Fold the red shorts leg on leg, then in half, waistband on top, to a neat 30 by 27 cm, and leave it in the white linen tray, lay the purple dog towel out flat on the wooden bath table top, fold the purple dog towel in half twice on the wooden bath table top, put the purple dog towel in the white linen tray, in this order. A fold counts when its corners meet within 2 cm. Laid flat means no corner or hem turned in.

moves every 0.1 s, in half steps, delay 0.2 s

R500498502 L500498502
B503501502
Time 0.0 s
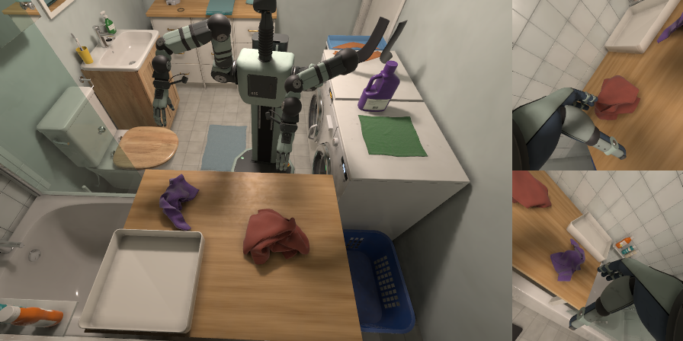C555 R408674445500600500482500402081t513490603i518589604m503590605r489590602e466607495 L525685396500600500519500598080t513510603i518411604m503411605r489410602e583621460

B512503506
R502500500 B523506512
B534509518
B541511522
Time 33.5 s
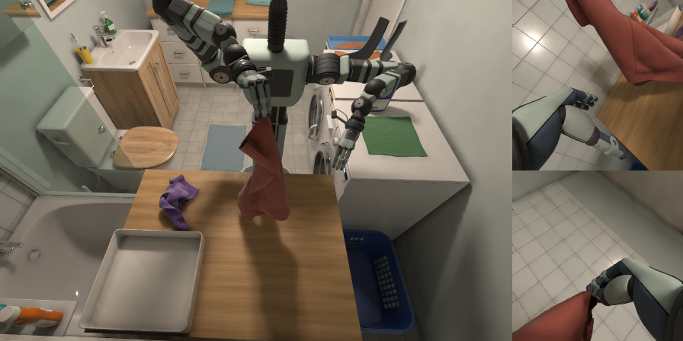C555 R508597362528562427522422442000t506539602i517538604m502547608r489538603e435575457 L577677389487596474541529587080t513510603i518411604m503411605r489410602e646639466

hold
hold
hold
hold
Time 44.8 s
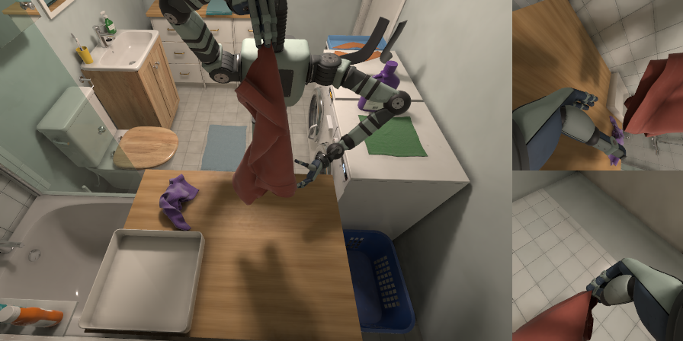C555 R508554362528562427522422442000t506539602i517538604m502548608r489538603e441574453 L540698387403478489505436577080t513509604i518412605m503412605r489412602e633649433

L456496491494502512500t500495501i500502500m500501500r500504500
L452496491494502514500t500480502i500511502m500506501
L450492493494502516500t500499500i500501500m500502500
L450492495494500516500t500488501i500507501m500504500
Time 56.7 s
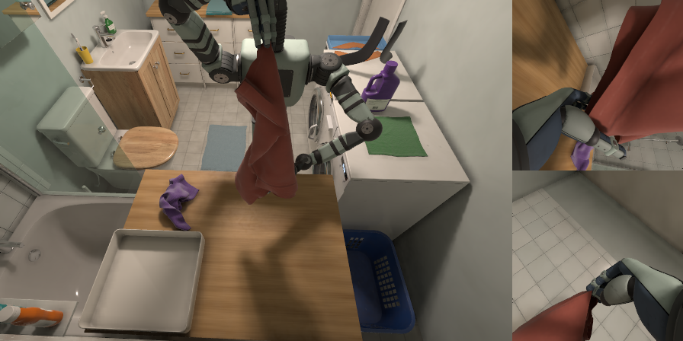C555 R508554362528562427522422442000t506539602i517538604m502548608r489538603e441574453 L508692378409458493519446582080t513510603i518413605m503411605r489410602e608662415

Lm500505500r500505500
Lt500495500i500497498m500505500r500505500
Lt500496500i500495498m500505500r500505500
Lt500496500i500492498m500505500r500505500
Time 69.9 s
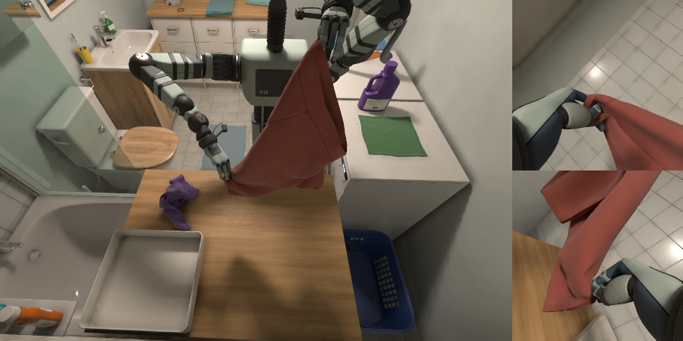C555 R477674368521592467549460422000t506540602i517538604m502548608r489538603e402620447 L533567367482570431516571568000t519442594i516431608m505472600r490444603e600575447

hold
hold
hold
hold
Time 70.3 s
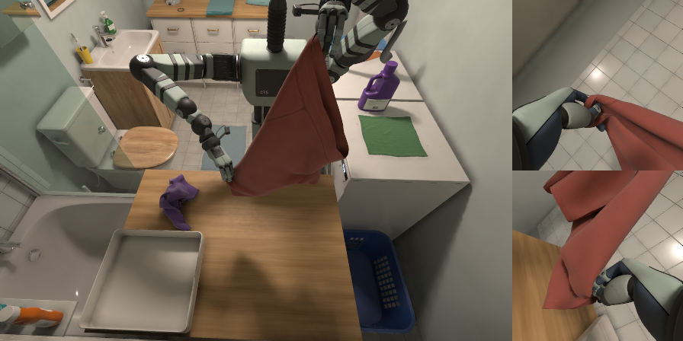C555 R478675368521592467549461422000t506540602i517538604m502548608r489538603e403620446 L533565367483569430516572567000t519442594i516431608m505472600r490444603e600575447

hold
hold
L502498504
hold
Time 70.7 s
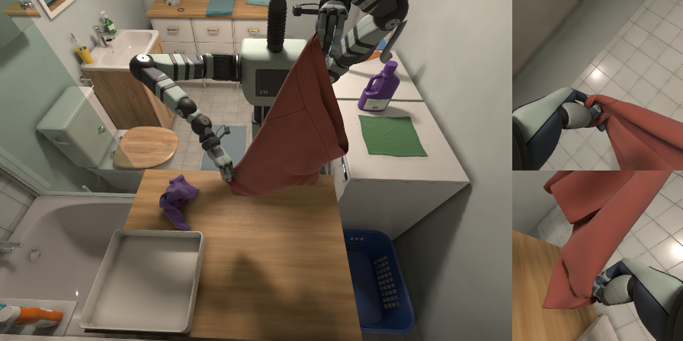C555 R478675368521592467549460422000t506540602i517538604m502548608r489538603e403620446 L533565367483569430516572567000t519442594i516431608m505472600r490444603e600575447

hold
hold
hold
hold
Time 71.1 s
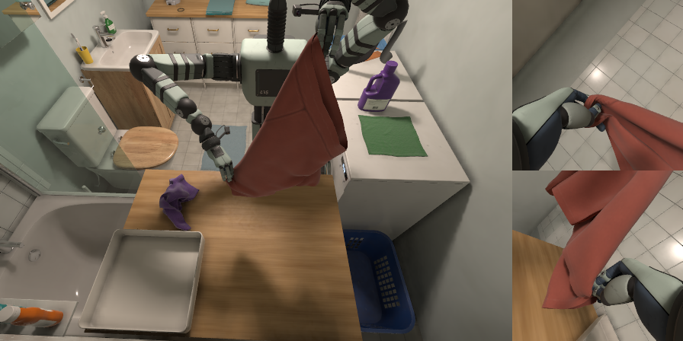C555 R478675368521592467549461422000t506540602i517538604m502548608r489538603e403620446 L533566367483569430516572567000t519442594i516431608m505472600r490444603e600575447

hold
hold
hold
hold
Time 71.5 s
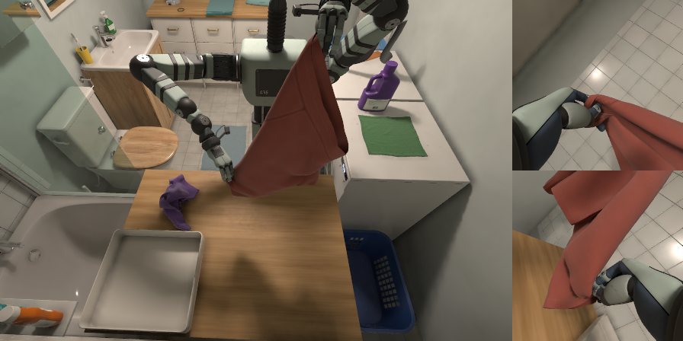C555 R478675368521592467549461422000t506540602i517538604m502548608r489538603e403620446 L533566367483569430516572567000t519442594i516431608m505472600r490444603e600575447

hold
hold
hold
hold
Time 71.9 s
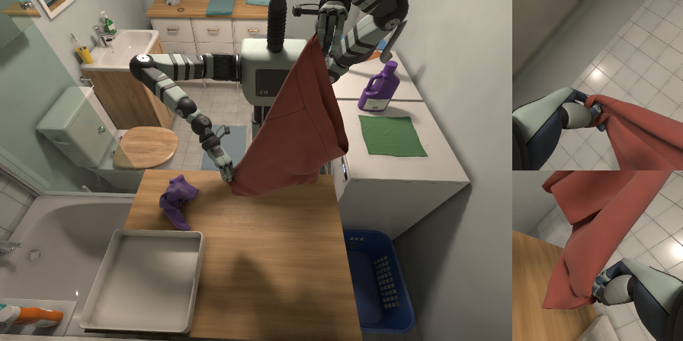C555 R478675368521592467549461422000t506540602i517538604m502548608r489538603e403620446 L533566367483569430516572567000t519442594i516431608m505472600r490444603e600575447

hold
R502500502t512534476r500501500
Rt510525486i499489494m502488493r499507501
Rt507494502i500513503m501509499r498524503
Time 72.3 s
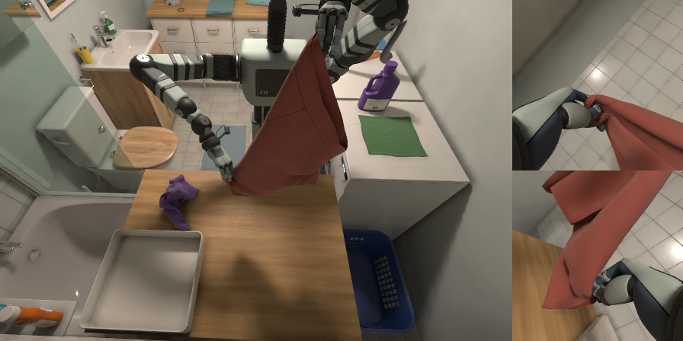C555 R478675368521592467549460422000t506540602i517538604m502548608r489538603e403620446 L533566367483569430516572567000t519442594i516431608m505472600r490444603e600575447

Rt506466504i500534503m501524499r499535501
Rt507458503i500539501m500527498r501530499
Rt506460500i500533498m500521498r502517498
Rt502483498i500515498m500511498r501510498
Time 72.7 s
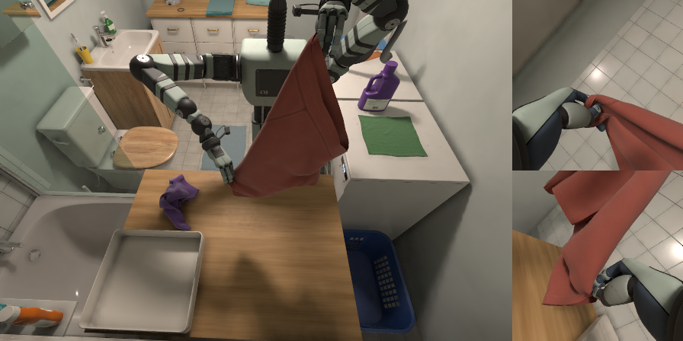C555 R478675368521592467549461422023t510524605i517557607m503562607r488565605e403620446 L533565367483569430516572567000t519442594i516431608m505472600r490444603e600575447

Rt500496499i500504499
hold
hold
Rt500501500
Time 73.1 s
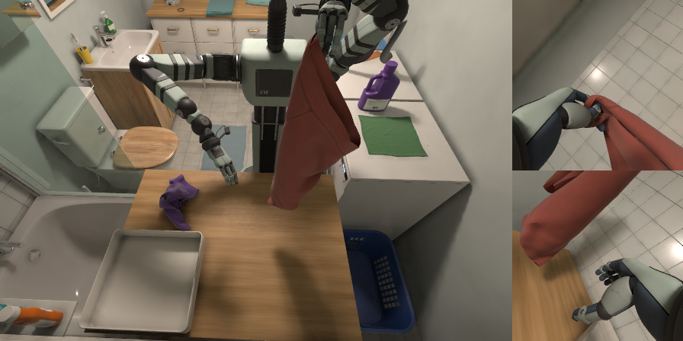C555 R478675368521592467549461422067t513499604i517579605m503578605r489578603e403620446 L533565367483569430516572567000t519442594i516431608m505472600r490444603e600575447

hold
R504498502
hold
hold
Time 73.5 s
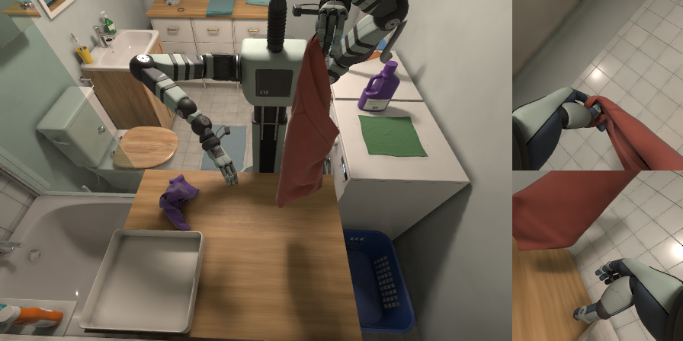C555 R478675368521592467549461422066t513500604i517579605m503578605r489579603e403620446 L533565367483569430516572567000t519442594i516431608m505472600r490444603e600575447

hold
hold
R490494512498498498500t500498500i500502500m500502500r500502500
R479488523496496496500t500495500i500505500m500506500r500505500
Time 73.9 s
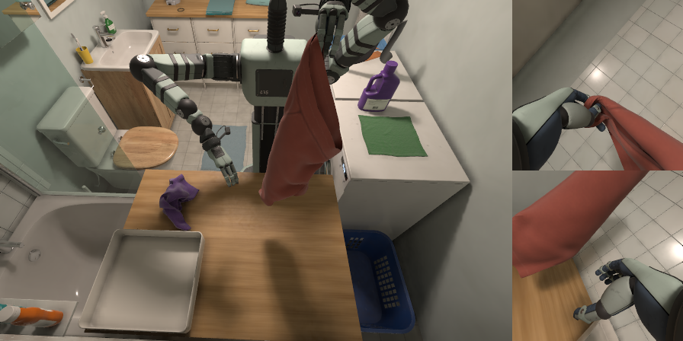C555 R478675368521592467549460422066t513500604i517579605m503578605r489579603e403620446 L533565367483569430516572567000t519442594i516431608m505472600r490444603e600575447

R469482531492494494500t500492499i500507500m500509500r500509500
R463478537490494494500t500491499i500507500m500509500r500509499
R459478537490494494500i500505499
R459478537490494492500
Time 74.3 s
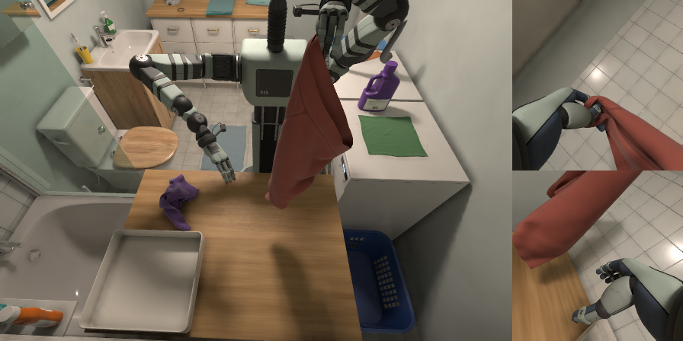C555 R473673372525590463550456426079t513494604i517585605m503585605r489586603e396626458 L533566367483569430516572567000t519442594i516431608m505472600r490444603e600575447

R461478537490494492500
R463478535490494494500
R467482529492494494500
R477486525494496496500
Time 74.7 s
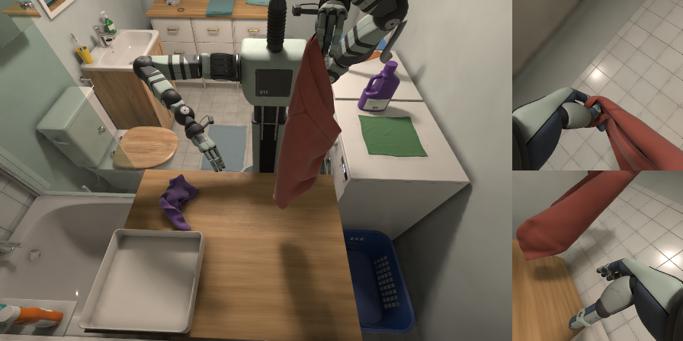C555 R465669379531585458550448431081t513489603i517586605m503589605r489590602e393635471 L533565367483569430516572567000t519442594i516431608m505472600r490444603e600575447

R488492514498498498500
hold
hold
hold
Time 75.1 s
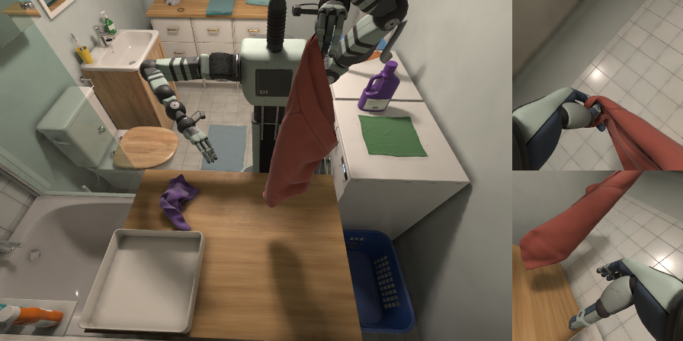C555 R459666384535582455551443435081t513489603i517586605m503589605r489590602e392644480 L533565367483569430516572567000t519442594i516431608m505472600r490444603e600575447

hold
E500498
E499482
E498455
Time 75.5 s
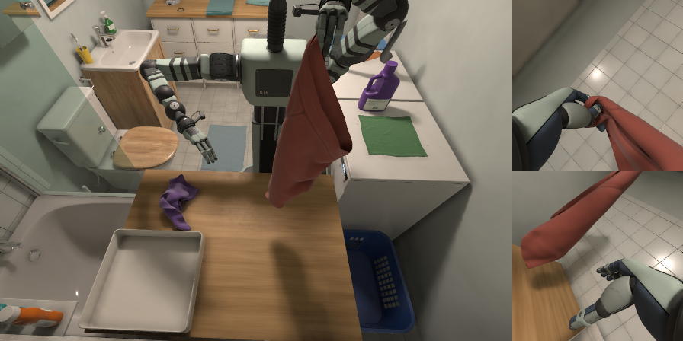C555 R459666384535583456551444435081t513489603i517586605m503589605r489590602e392644480 L533566367483569430516572567000t519442594i516431608m505472600r490444603e600575447

E497431
R502498502 E496424
E497441
hold
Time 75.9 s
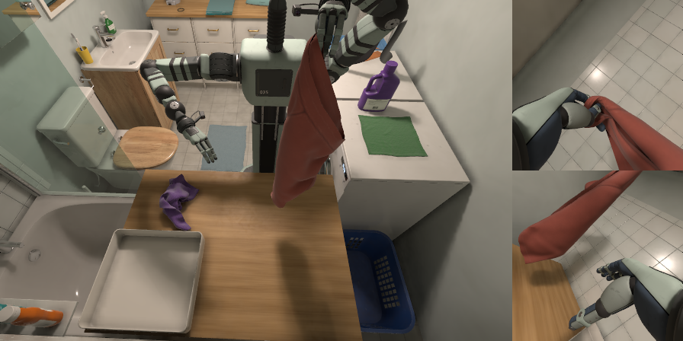C555 R459666384535582456551443435081t513489603i517586605m503589605r489590602e392644480 L533565367483569430516572567000t519442594i516431608m505472600r490444603e600575447

hold
hold
hold
hold
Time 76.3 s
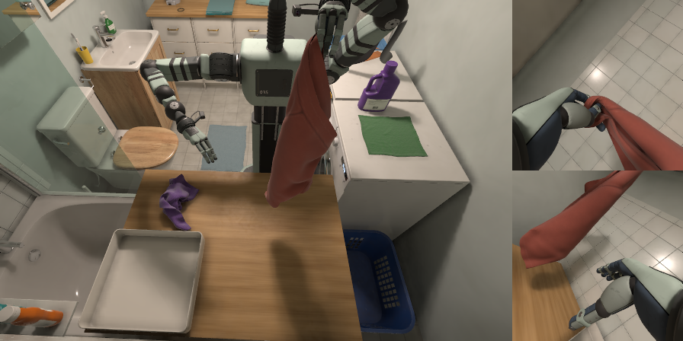C555 R459666384535583456551444435081t513489603i517586605m503589605r489590602e392644480 L533565367483569430516572567000t519442594i516431608m505472600r490444603e600575447

hold
hold
hold
hold
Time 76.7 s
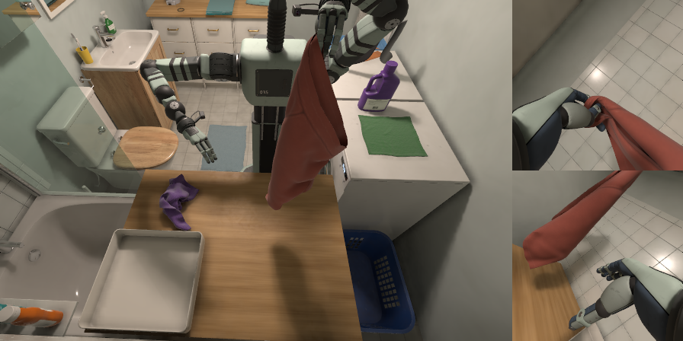C555 R459666384535583456551443435081t513489603i517586605m503589605r489590602e392644480 L533565367483569430516572567000t519442594i516431608m505472600r490444603e600575447

hold
hold
hold
hold
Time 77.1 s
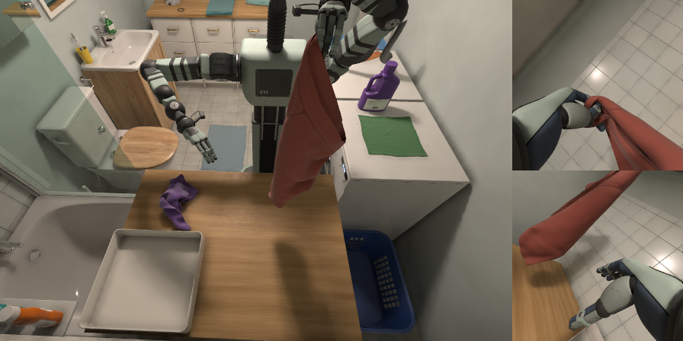C555 R459666384535583456551443435081t513489603i517586605m503589605r489590602e392644480 L533565367483569430516572567000t519442594i516431608m505472600r490444603e600575447

hold
hold
hold
hold
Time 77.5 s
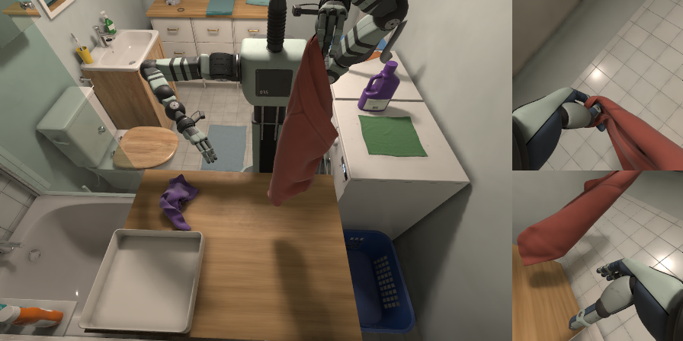C555 R459666384535583456551444435081t513489603i517586605m503589605r489590602e392644480 L533565367483569430516572567000t519442594i516431608m505472600r490444603e600575447

hold
hold
hold
hold
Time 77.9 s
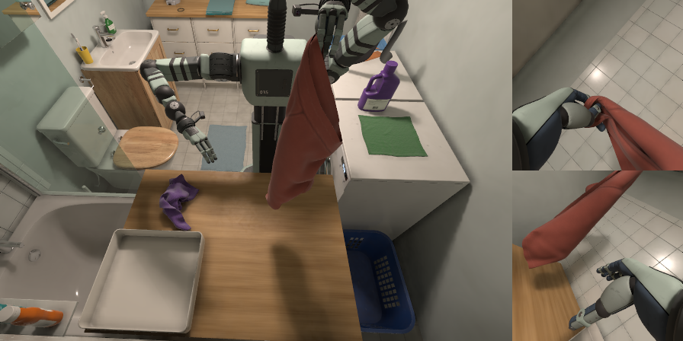C555 R459666384535583456551444435081t513489603i517586605m503589605r489590602e392644480 L533565367483569430516572567000t519442594i516431608m505472600r490444603e600575447

hold
hold
hold
hold
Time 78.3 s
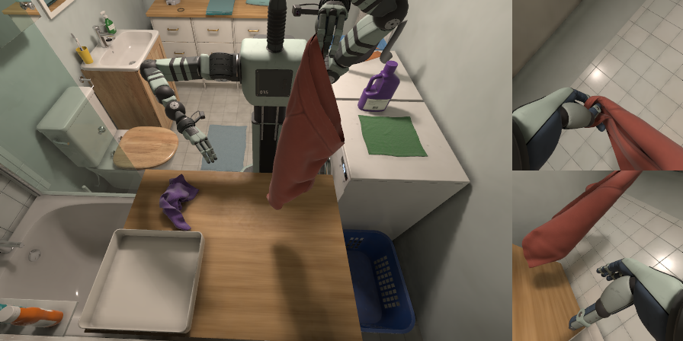C555 R459666384535583456551444435081t513489603i517586605m503589605r489590602e392644480 L533565367483569430516572567000t519442594i516431608m505472600r490444603e600575447

hold
hold
hold
hold
